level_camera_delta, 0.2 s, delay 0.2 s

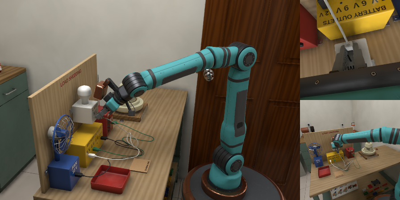R -202 591 1163, -69 71 14, -20 0 -98, 15. Camera 792, 1 40 92, 100 -3 0

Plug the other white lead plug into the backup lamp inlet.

R491500502500500501485
